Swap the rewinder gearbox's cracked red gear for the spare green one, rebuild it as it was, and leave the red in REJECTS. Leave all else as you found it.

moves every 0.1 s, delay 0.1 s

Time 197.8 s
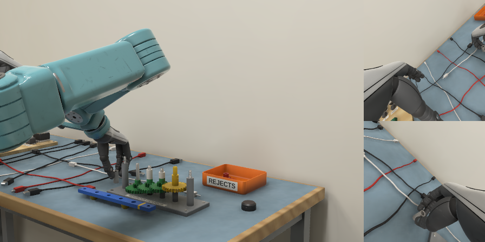C510 R456585548504600505563493577009t515535624i524561625m506559625e479509472 L387541569500600500438500422096t515512623i521394624m504394625e312533559

Rt500500499i500500501m500499500
Rt500505498i499499499m500499499
Rt501510496i499497498m500497497
R500496500t501513496i499495498m499495497
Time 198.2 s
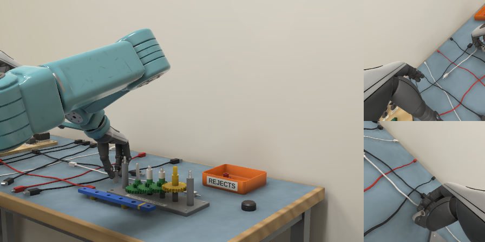C510 R456585548504600505563493577007t515536624i524559626m506557625e479509472 L387541569500600500438500422096t515512623i521394624m504394625e312533559

R500489500
R501480498i499494498
R503470495t500509497m500495498
R508465488
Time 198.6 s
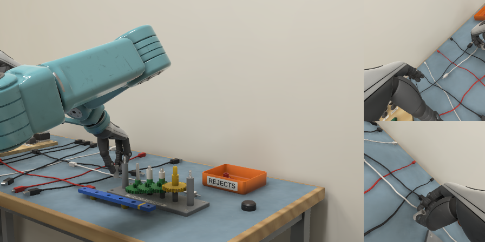C510 R457580548504600505563493577004t516539623i524560625m506557624e479507471 L387541569500600500438500422096t515512623i521394624m504394625e312533559

R514464479e516475476
R519467471e519474468
R522469466
R523475465
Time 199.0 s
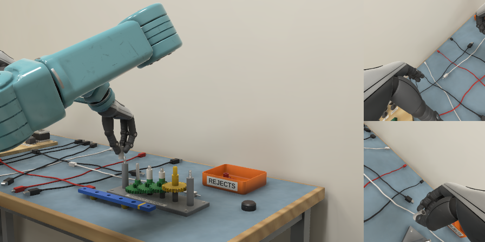C510 R462566540504600506563493577004t515539624i524559625m506556624e485497461 L387540569500600500438500422096t515512623i521394624m504394625e312533559

R523478465
R519489470
R513506479e511500480
R508518489
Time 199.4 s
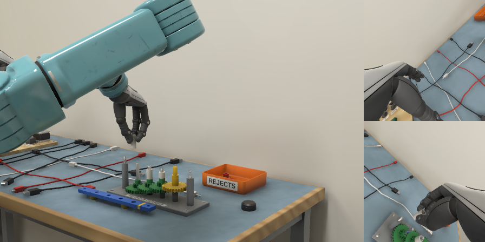C510 R471557526504600506563493577004t515539624i524559625m506556624e494493445 L387540569500600500438500422096t515512623i521394624m504394625e312533559

R503518496
R501512499
hold
hold
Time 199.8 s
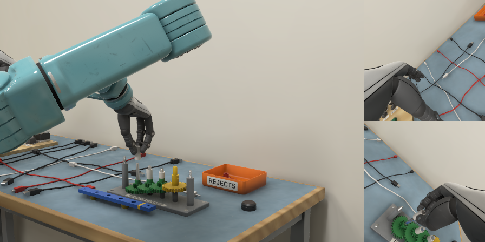C510 R473563523504600505563493577004t515539624i524559625m506556624e496495444 L387541569500600500438500422096t515512623i521394624m504394625e312533559

hold
R499502499
R499503498
R499505498
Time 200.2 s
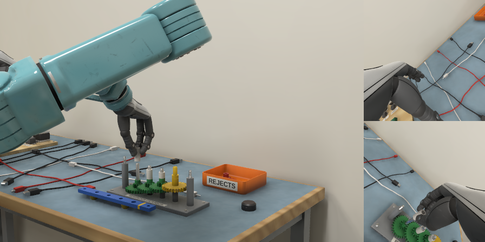C510 R472564523504600505563493577004t515539624i524559625m506556624e496495444 L387540569500600500438500422096t515512623i521394624m504394625e312533559

R500505499
R500507500
R500510500
R500516500
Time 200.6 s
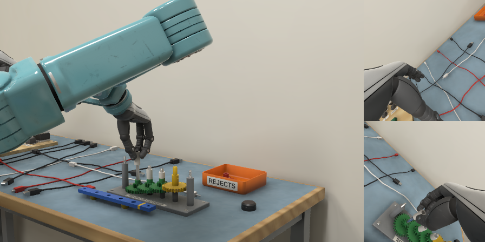C510 R472567522504600505563493577004t515539624i524559625m506556624e497496444 L387541569500600500438500422096t515512623i521394624m504394625e312533559

R500519500
R500517500e500506505
R500512500
R500507500
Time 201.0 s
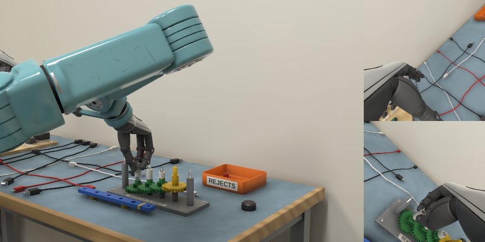C510 R473573522504600505563493577004t515539624i524559625m506556624e497500446 L387540569500600500438500422096t515512623i521394624m504394625e312533559

R500504500t499507498i499495499m500497499
R500502500t500502499i500498499m500499499
R500501500500499499500t500499500i500501500m500501500
Ri500502500m500501500
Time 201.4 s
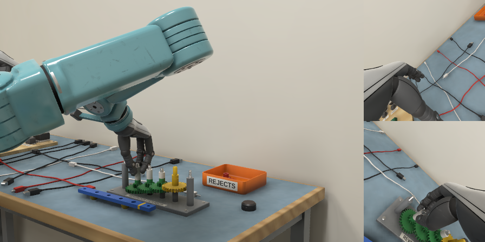C510 R473575522504600505563493577005t515538624i524559625m506557625e497501447 L387541569500600500438500422096t515512623i521394624m504394625e312533559

Rt500499500i500502500m500502500
Rt500498500i500502500m500503500
Rt500493500i500506500m500507500
Rt500492500i500506500m500507500
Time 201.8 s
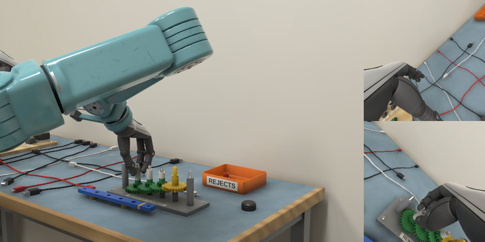C510 R473575522505600505562493578010t515536624i524562625m506560625e497501447 L387541569500600500438500422096t515512623i521394624m504394625e312533559

Ri500504500
Rt500496500i500501500
R500494500t500494500i500503500m500505500
R500485500t500494501i500504501m500505501
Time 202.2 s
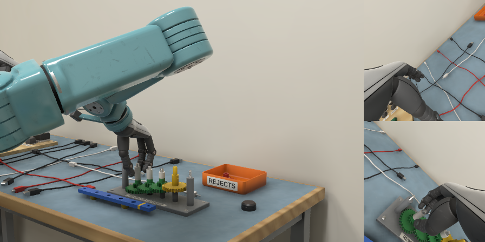C510 R473575522505600505562493578023t515528624i524567625m506566625e497501447 L387541569500600500438500422096t515512623i521394624m504394625e312533559

R499476498500500501500
R497470494i500502500
R491481486498499501500t500499500e499485489
R482504473497499501500e501494493
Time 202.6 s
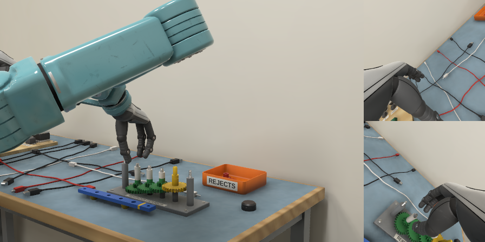C510 R472565521504600505562493578033t515523625i524571626m506571626e497497444 L387540569500600500438500422096t515512623i521394624m504394625e312533559

R478522467497499502500e503503497
R480528469498499502500
R485526478498499502500
R492523489498500502500
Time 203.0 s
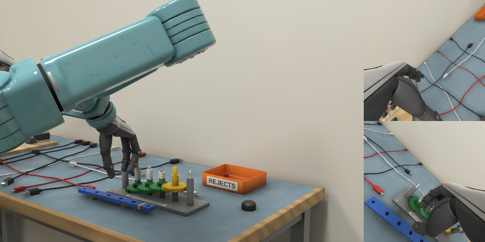C510 R463573508502600502561497579033t515522625i524571625m506571626e498497442 L387540569500600500438500422096t515512623i521394624m504394625e312533559

R497517497498500501500
hold
R500502500
hold
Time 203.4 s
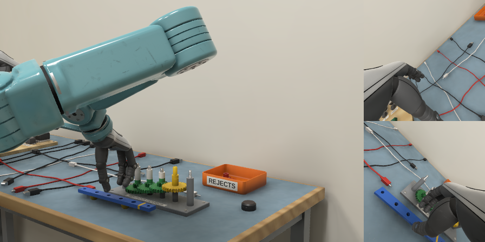C510 R462579507501600500561500579033t515522625i524571625m506571626e498501444 L387540569500600500438500422096t515512623i521394624m504394625e312533559

hold
R500505499
R499510499
R499514499
R500515500t500504500i500497500m500497500
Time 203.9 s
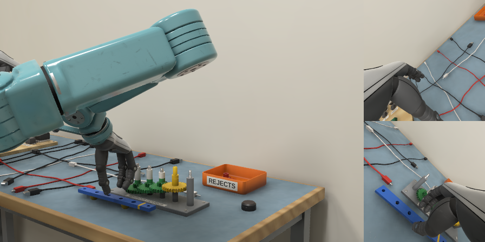C510 R462581506501600500561500579033t515522625i524571625m506571626e499502445 L387540569500600500438500422096t515512623i521394624m504394625e312533559

R500513500500500501500t500506500i500495500m500494500e501506503
R500508500
Rt500505500i500495500m500494500
Rt500505500i500495500m500494500
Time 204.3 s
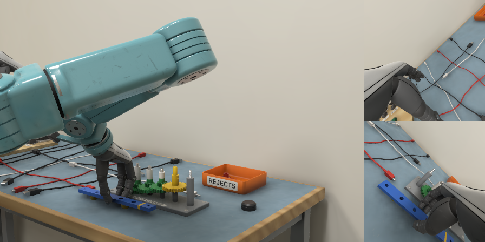C510 R462586506500600500561500579024t515527625i524567625m506566626e499505446 L387541569500600500438500422096t515512623i521394624m504394625e312534559

Ri500495500m500494500
R500501500t500499500i499495500m500500499
Rt500505498i499499499m500498498
Rt501510497i499498499m500496498
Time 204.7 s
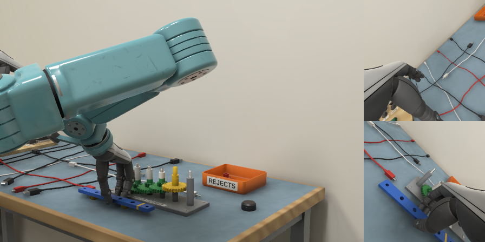C510 R462586506500600500561500579019t515528625i524563626m506562626e499505446 L387540569500600500438500422096t515512623i521394624m504394625e312533559

Rt501514496i499497498m500494498
Rt501512497
hold
R500496500i500495499
